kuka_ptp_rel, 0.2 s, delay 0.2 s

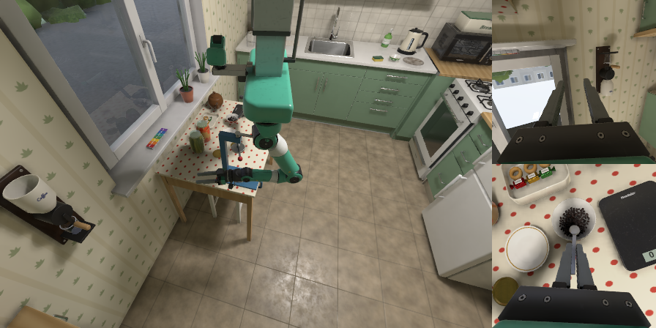R joints 77 13 91 -156 85 -37, 183 -575 93, 45 -20 -87, -59 -80 -13, 8. L joints 6 -38 136 5 -14 -5, 318 228 285, 99 8 -10, -8 100 0, 38. Torso joints 324. Base. Camera 28 905 1174, 5 -66 -75, -100 -7 0

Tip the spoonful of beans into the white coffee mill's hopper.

R: PTP_REL {A1 -0.53, A2 0.39, A3 -1.81, A4 0.19, A5 -1.79, A6 -0.55}
R: GRIP(0.0)
L: PTP_REL {A1 0.21, A2 -0.01, A3 0.02, A4 0.82, A5 -0.03, A6 -0.83}
